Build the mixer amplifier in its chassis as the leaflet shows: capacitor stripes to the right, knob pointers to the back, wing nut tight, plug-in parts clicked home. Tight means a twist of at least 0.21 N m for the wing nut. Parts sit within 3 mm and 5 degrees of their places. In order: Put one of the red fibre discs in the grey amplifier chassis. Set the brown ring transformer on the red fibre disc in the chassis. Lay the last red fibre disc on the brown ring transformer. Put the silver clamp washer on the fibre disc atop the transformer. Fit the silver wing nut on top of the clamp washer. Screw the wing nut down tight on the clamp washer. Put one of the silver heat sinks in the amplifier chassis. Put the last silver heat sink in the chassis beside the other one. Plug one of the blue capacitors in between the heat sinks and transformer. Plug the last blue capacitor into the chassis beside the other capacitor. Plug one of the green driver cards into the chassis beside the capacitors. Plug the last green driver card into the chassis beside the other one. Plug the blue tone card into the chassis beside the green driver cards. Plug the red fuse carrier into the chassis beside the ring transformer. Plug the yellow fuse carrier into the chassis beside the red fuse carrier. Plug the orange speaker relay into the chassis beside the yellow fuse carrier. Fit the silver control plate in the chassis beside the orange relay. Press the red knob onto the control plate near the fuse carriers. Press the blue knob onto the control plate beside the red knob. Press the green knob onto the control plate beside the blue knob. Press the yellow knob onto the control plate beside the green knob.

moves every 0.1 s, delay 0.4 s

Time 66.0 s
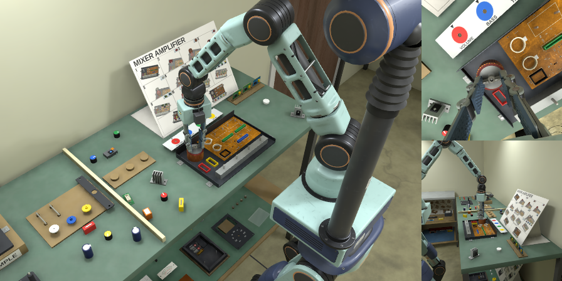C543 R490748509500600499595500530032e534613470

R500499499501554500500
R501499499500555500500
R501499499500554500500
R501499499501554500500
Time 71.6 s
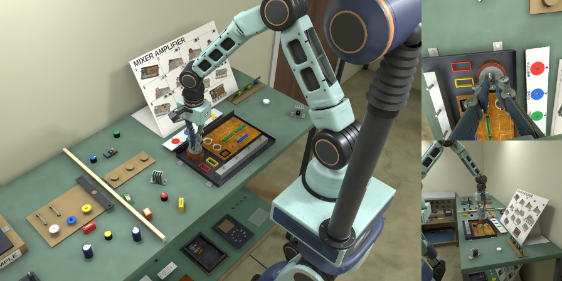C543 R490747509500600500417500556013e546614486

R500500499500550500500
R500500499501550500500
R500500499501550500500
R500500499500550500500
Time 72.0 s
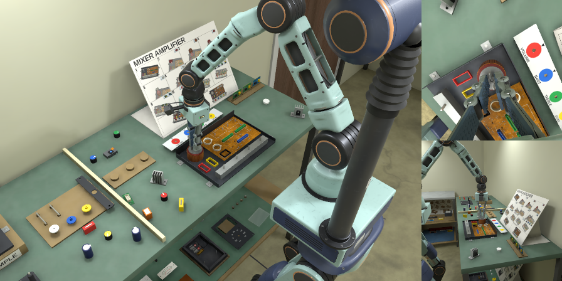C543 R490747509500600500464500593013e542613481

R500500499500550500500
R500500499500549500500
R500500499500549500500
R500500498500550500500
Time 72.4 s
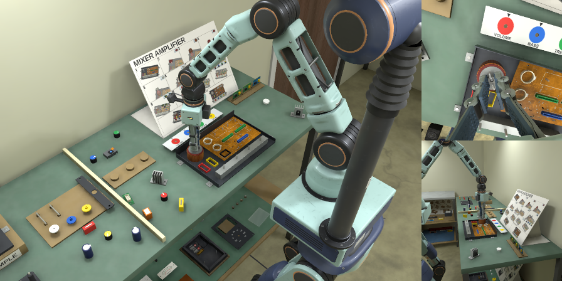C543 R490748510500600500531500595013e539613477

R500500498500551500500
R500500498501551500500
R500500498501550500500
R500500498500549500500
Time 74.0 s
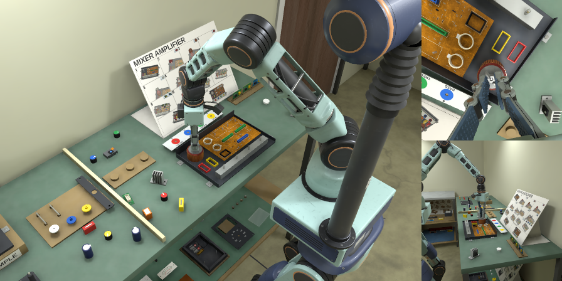C543 R489748510500600500498500400013e523618454

hold
R501500499500509500500
R501500499500515500500
R501500498499512499500
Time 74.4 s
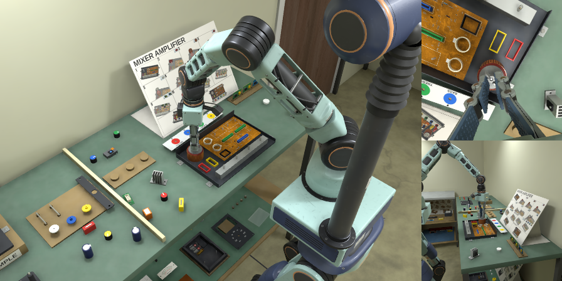C543 R489748510500600500493500400013e523619453

hold
hold
R501500498500502500513
hold
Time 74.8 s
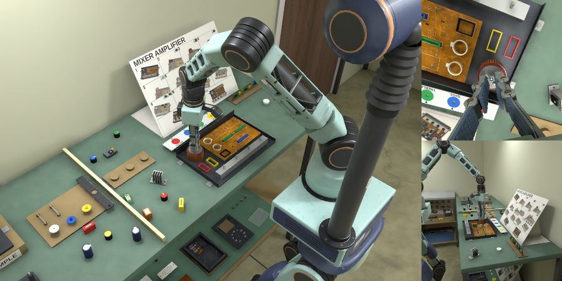C543 R489748510500600501481501402013e522619452

hold
hold
hold
hold
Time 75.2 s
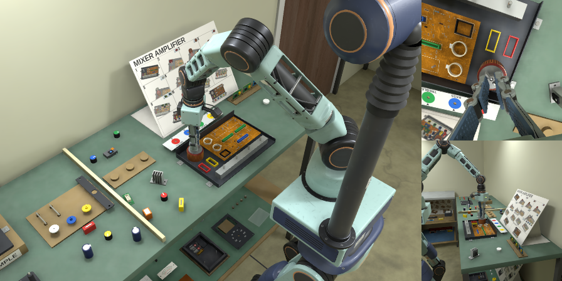C543 R489747509500600500479500402016e522619452

hold
R501483501
R505468503500499500520
R518470511500493500500
R533482520500486499500
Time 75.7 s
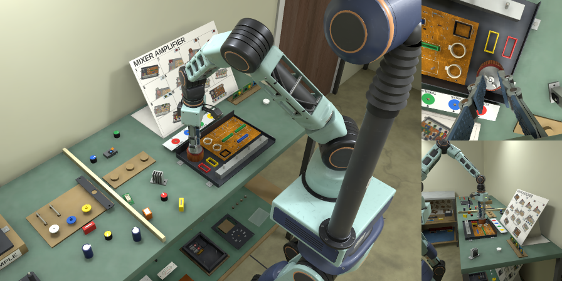C543 R489747509500600500478500402026e522619452

R541492525499482500500
R543498526499481500500
R543500526500480499500
R544500527500479499500
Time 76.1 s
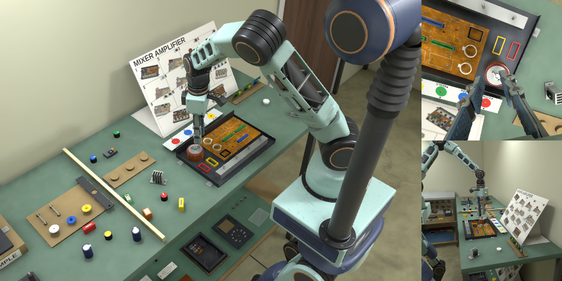C543 R495737513500600501486501401038e528614451

R544500526500480500500
R544500527500480500500
R543500526500480500500
R544500526500480499500
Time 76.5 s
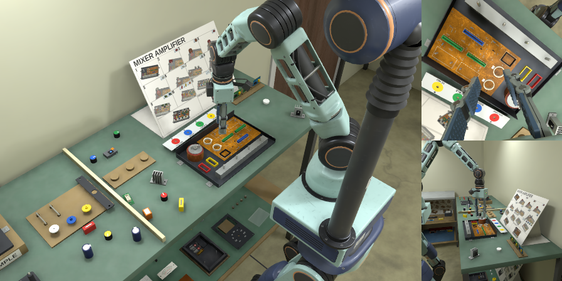C543 R514736524500600500516500401046e537609461

R544500527500480499500
R543500527500480500500
R545500527500479500500
R545500527501479500500
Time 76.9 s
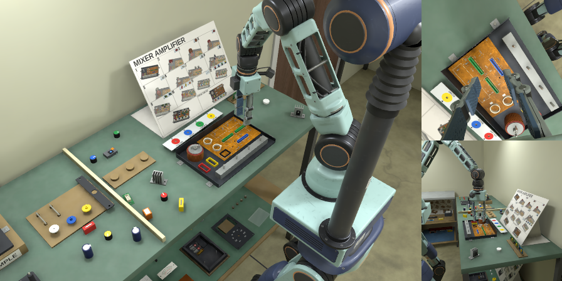C543 R534736536500600500545500411046e545607470

R543500526501480500500e514505521
R543500526500480499500e514507521
R544500526500480499500e518507522
R544500526500480500500
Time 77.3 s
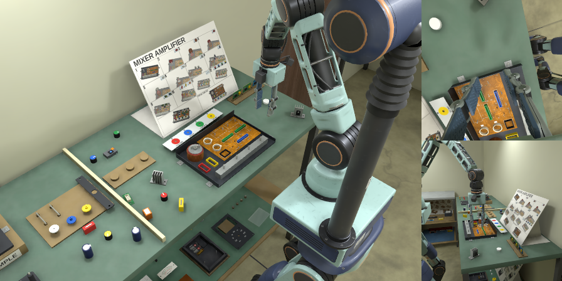C543 R553736547500600500570500429046e553607481

R543502526500480500500
R541508524500481500500
R527517517501488500500
R515524509
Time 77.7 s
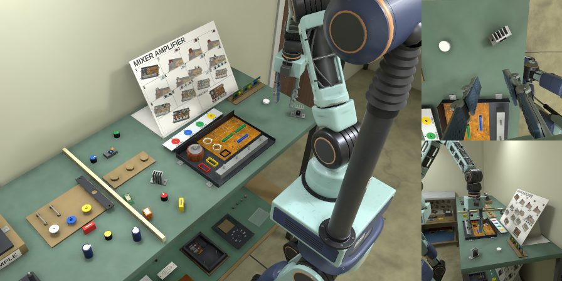C543 R575736560500600500590500457046e563611493

R505517503
R500506501
hold
hold
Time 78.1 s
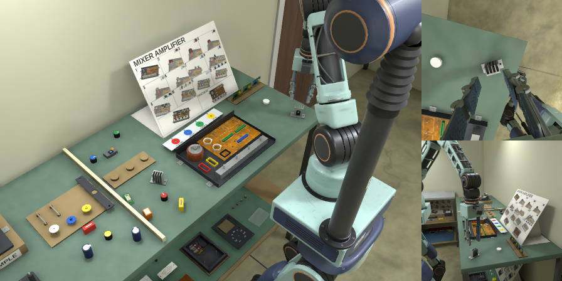C543 R587741568499600499597501475046e569615501

R500507500
R499514500
R499518501
R499516501
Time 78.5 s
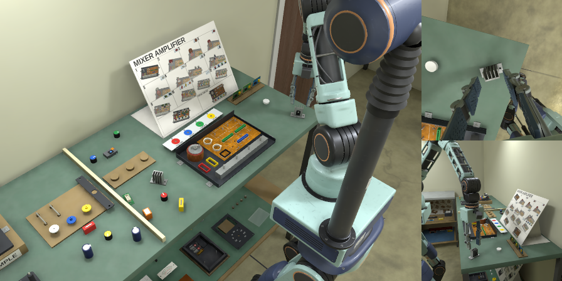C543 R588744568500600500597500475046e569617504

R499510500
hold
hold
R500499500500500500460
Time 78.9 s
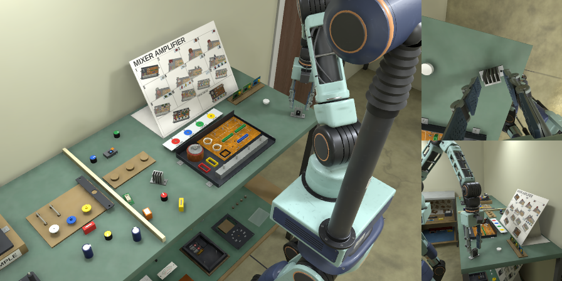C543 R588751568500600500597500475046e569621507

R500500500500500500460
R500500500500500500460
R500500500500500500465
hold
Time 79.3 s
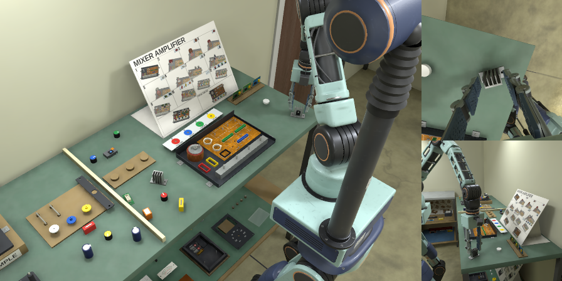C543 R587752568500600500597500475046e569621507

hold
hold
hold
R500482500
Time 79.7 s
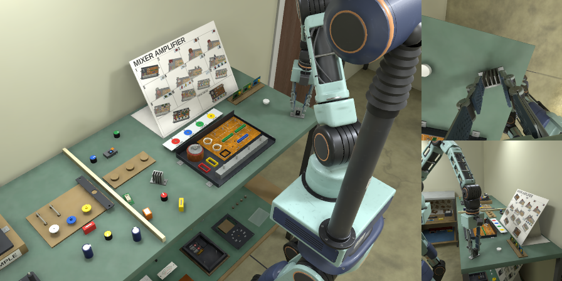C543 R587752568500600500597500475031e569621507

R498465499500499500500
R485464494500495500500
R471473489499490499500
R458485484499485499500
R451494482500481500500
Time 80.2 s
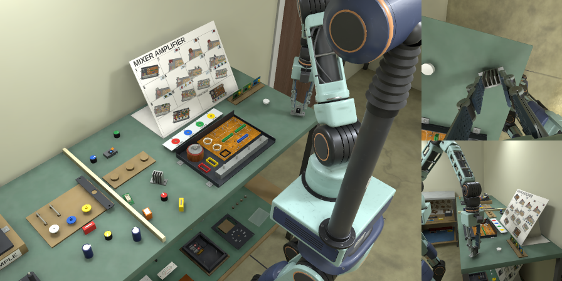C543 R587746569500600501597500475031e569620506

R450500481500480500500
R449501481499479500500
R450500481499480500500
R449500481500480501500
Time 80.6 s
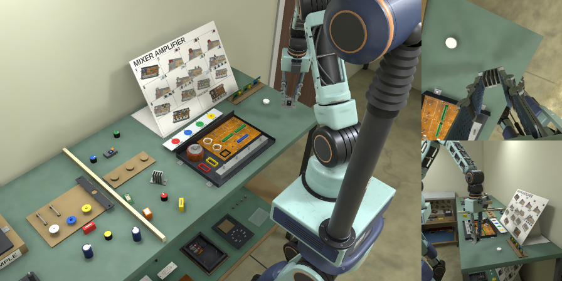C543 R573736563500600500600500492031e566612496

R449500481500480501500
R450500481500480500500
R449500481499480500500
R451500482499481501500
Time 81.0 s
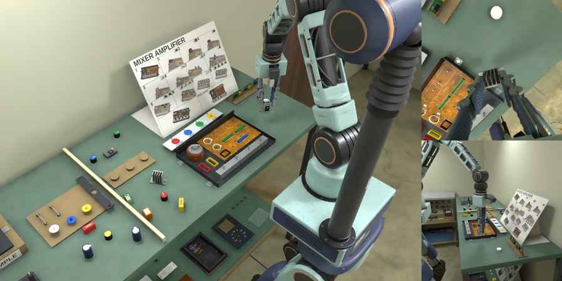C543 R551737555501600500597499524031e560609489

R451500481500480501500
R453503482500481501500
R465513487500487500500
R480521493500494501500
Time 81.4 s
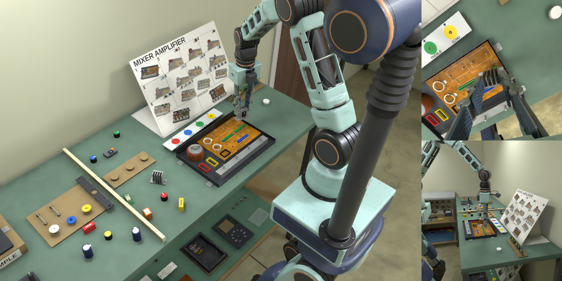C543 R528737546501600500585500552031e554609485

R491516497500498501500
hold
hold
hold
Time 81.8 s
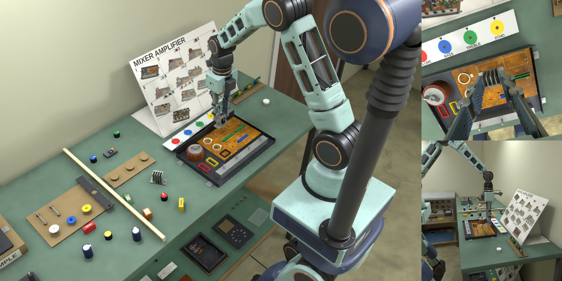C543 R511741540501600500571499571031e547612484

hold
hold
R501503500
R501507500501500501500
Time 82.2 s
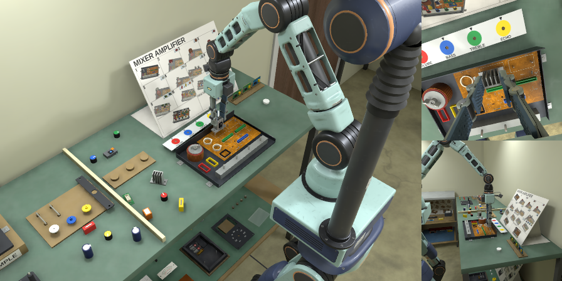C543 R510743539500600500570500571031e545614485

R501509500
R500508500
R500508500
R500508500
R500506500
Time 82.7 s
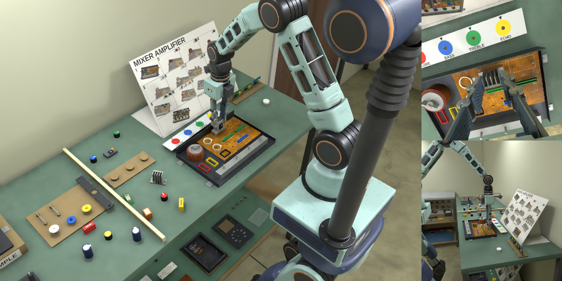C543 R510745539499600501570500571031e545614486

hold
hold
R500501500500500500510
R500501500500500500505
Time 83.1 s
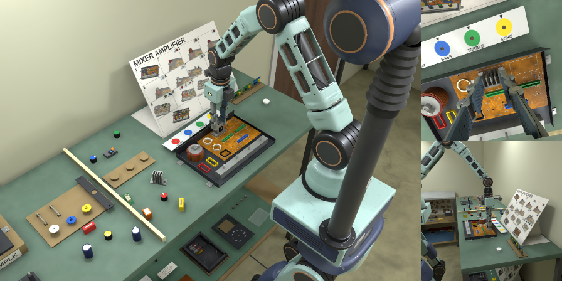C543 R510749539499600501570500571031e544616487

hold
hold
hold
hold
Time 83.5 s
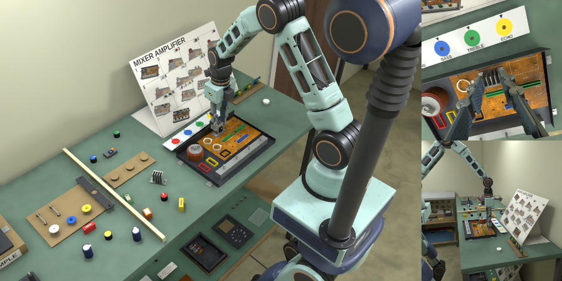C543 R510749539499600501570500571035e544616487

R500483500
R499467498500499500497
R491463489500497500500
R481472477500495499500
R472485468500492499500
R468495462499489499500e490497481
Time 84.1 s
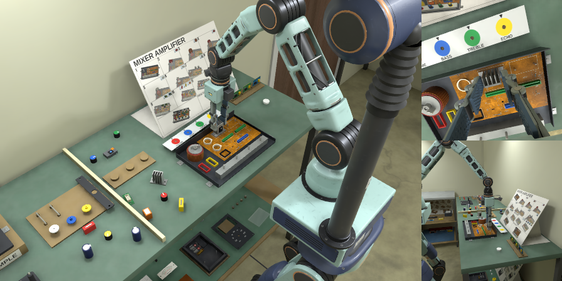C543 R510746539499600501570500571036e545614486

R466500460499489500500
R466501460500489500500
R467500460500489500500
R467500460499489500500
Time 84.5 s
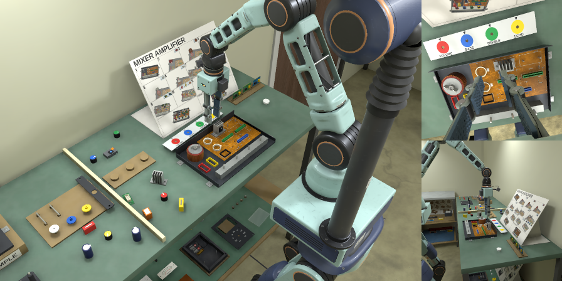C543 R501734528499600501563500578033e545608475

R466501460499489500500
R466500462500489500500
R467500461500489500500
R467501460500489500500
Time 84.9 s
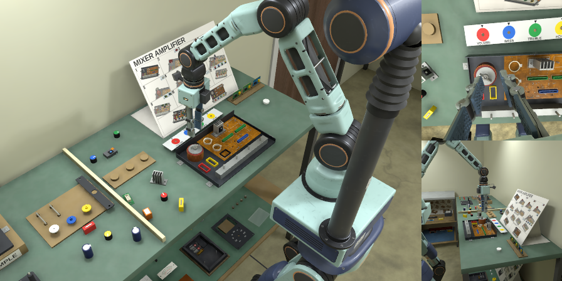C543 R488734513500600501550499586033e542609470

R467506461500489500500
R470512465499490500500
R481521477
R491527489500498501500
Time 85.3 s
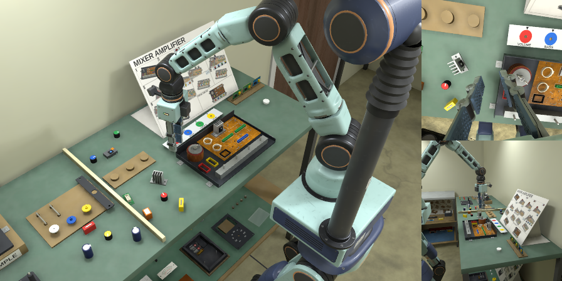C543 R471734493500600500533499594033e534611463

R497519497
R500506500
hold
hold
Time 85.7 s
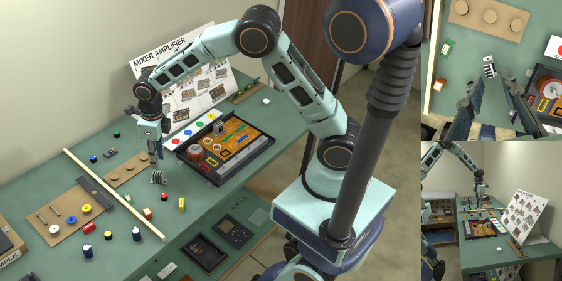C543 R461739481501600500522500598033e527616461

R500506500
R501512501499501500500
R501515501
R501514501
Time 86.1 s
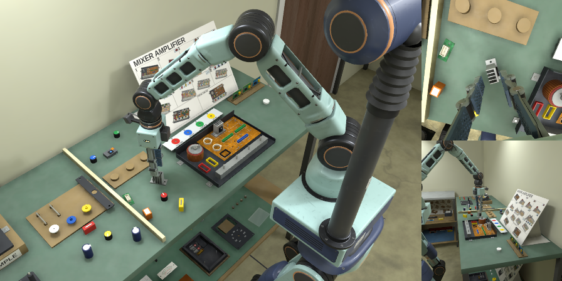C543 R460744480500600500521500598033e525618461

R500508500
R500502500
hold
R500500500500500500467
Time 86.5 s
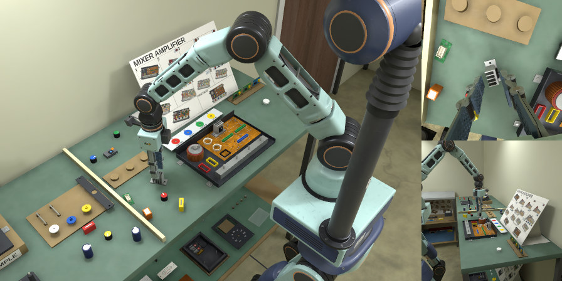C543 R460748480500600500522500597033e523620463

hold
hold
hold
hold
hold
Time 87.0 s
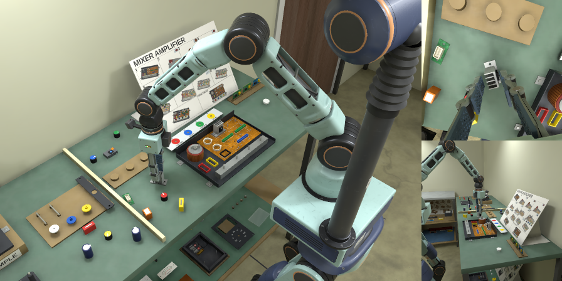C543 R460750480500600500522500597033e522621463

hold
hold
R500482500
R501465501
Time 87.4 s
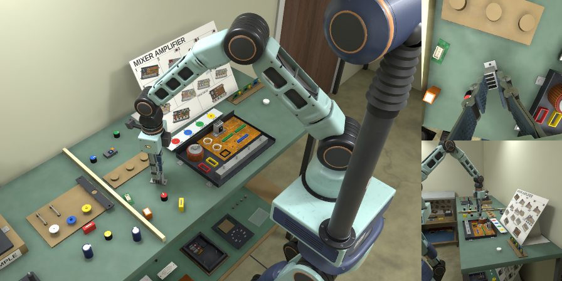C543 R460750480500600500522500597019e522621463

R505457505500503500500
R510460511500507500500
R517476520500515499500
R524490527500524499500
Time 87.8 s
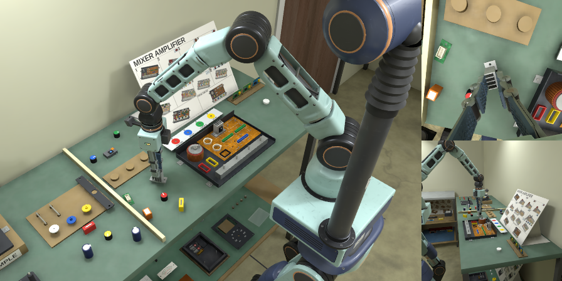C543 R460745481500600500522500597019e524620463

R526499531500527500500
R527500532500527500500
R527500532500527500500
R526500531500527499500
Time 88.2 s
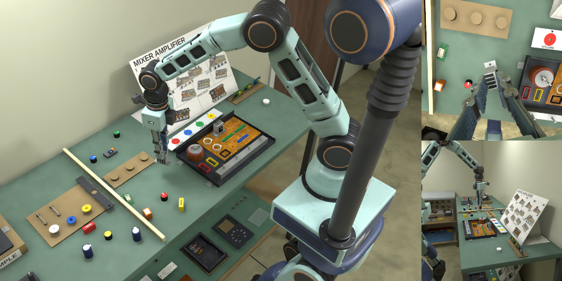C543 R466732487500600500539500592019e533612461

R527500531501527499500
R527500531501527500500
R527500531500527500500
R526500531500527500500
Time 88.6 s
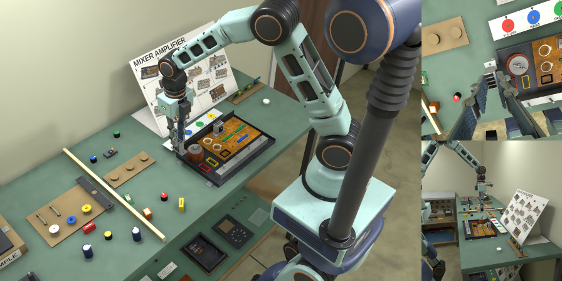C543 R478732501500600499573501568019e538609464

R527500531501527500500
R527500531501527500500
R526500531500527500500e499503507
R526500531500527499500
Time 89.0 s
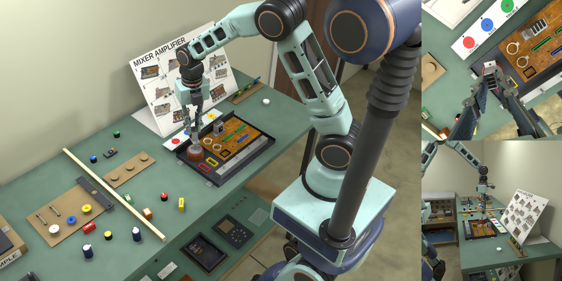C543 R490732515500600500594500533019e540608467

R527500531500527499500
R527499531501527500500
R527500532501527500500
R526501530501526500500
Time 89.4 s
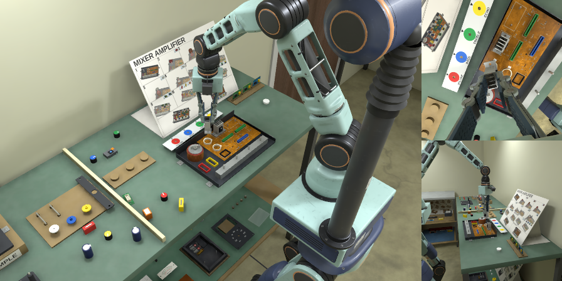C543 R501732528500600500600500491019e542609470

R526506530501526500500
R523513527500522500500
R515522519500513500500
R507526509501504500500
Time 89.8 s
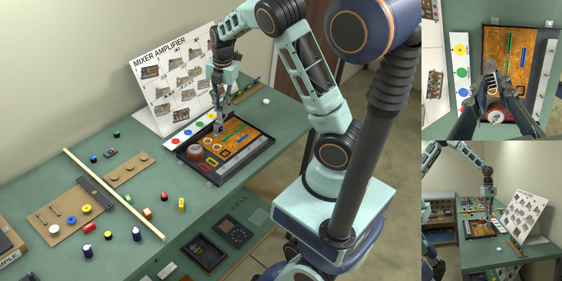C543 R513732542500600500587500451019e541611475

R503518502
hold
hold
hold
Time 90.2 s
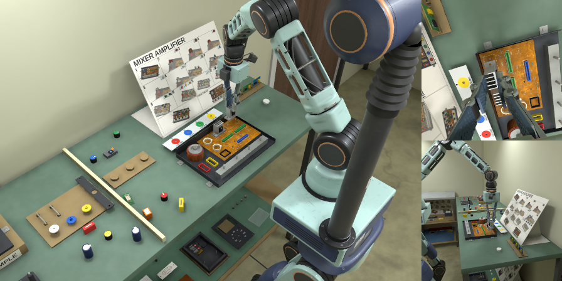C543 R522739552500600500571500430019e540616483

R499503500
R499507500500500501500
R500508501
R500508501
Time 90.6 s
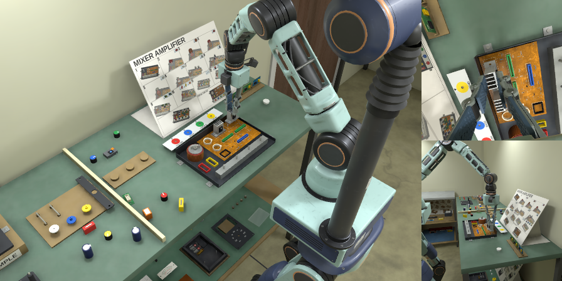C543 R522742552500600501571500430019e539617485

R500509500
R500508500
R500505500
hold
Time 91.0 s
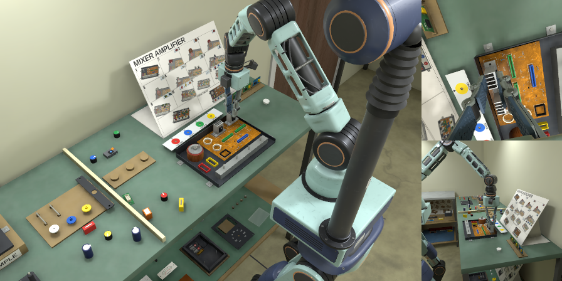C543 R522745552499600501571501430019e538618486

hold
R500501500500500500510
R500501500500500500505
hold
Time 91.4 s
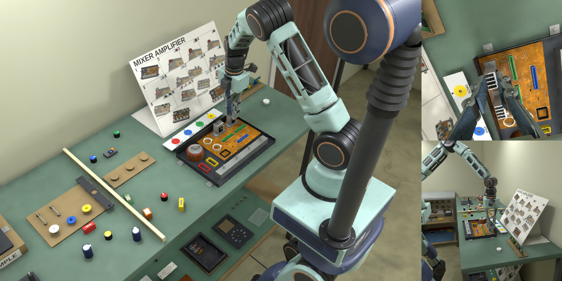C543 R522747552499600501571501430019e538620487

hold
hold
hold
R499482498
